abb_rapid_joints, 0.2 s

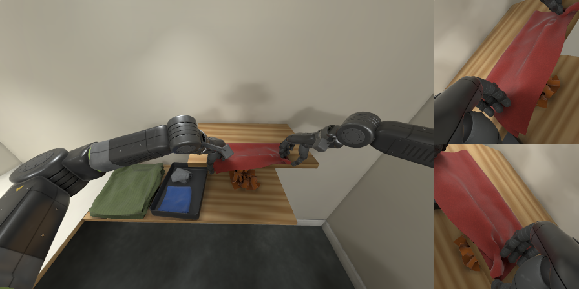R joints 124 66 -122 109 93 -43 13, 490 -269 350, 10 5 -99, 86 50 11, 33, tips 15 23 124, 21 71 125, 4 71 126, -12 71 122, -27 74 109. L joints 85 29 -75 113 57 -77 53, 463 0 350, 9 -5 -99, -86 50 -11, 56, tips 15 -11 125, 21 -82 126, 4 -82 125, -12 -82 122, -27 -81 111. Torso joints 399. Base. Head 0 35. Camera 80 -2 707, 81 0 -58, 0 -100 0
T_ROB_R: MoveAbsJ [123.6,66.2,-121.6,109.1,92.8,-43.0,13.2], vmax, fine, tool0;
T_ROB_R: g_MoveTo 33.4;
T_ROB_R: Set_thumb [15.2,22.6,124.2];
T_ROB_R: Set_index [21.0,70.9,125.1];
T_ROB_R: Set_middle [3.9,71.1,125.6];
T_ROB_R: Set_ring [-12.1,70.8,121.6];
T_ROB_R: Set_little [-27.3,73.7,109.3];
T_ROB_L: MoveAbsJ [85.3,29.0,-74.5,112.5,57.0,-77.0,52.8], vmax, fine, tool0;
T_ROB_L: g_MoveTo 55.7;
T_ROB_L: Set_thumb [15.0,-11.2,124.7];
T_ROB_L: Set_index [21.4,-82.1,125.6];
T_ROB_L: Set_middle [3.8,-81.6,125.2];
T_ROB_L: Set_ring [-12.5,-82.4,121.6];
T_ROB_L: Set_little [-26.5,-81.1,111.2];
Set_torso [398.9];
Set_base [0.0,0.0,0.0];
Set_head [0.1,35.4];

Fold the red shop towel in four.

T_ROB_R: MoveAbsJ [124.2,65.9,-121.1,108.6,94.4,-44.6,12.5], vmax, fine, tool0;
T_ROB_R: g_MoveTo 33.5;
T_ROB_R: Set_thumb [15.1,22.5,124.2];
T_ROB_R: Set_index [21.0,70.7,125.1];
T_ROB_R: Set_middle [3.9,71.3,125.6];
T_ROB_R: Set_ring [-12.1,70.1,121.4];
T_ROB_R: Set_little [-27.9,72.8,109.1];
T_ROB_L: MoveAbsJ [84.3,30.8,-74.6,115.4,54.0,-75.5,54.4], vmax, fine, tool0;
T_ROB_L: g_MoveTo 55.2;
T_ROB_L: Set_thumb [15.2,-11.5,124.7];
T_ROB_L: Set_index [21.3,-82.2,125.6];
T_ROB_L: Set_middle [3.8,-81.7,125.2];
T_ROB_L: Set_ring [-12.5,-82.5,121.5];
T_ROB_L: Set_little [-27.4,-83.9,109.6];
Set_base [0.0,-0.2,0.0];
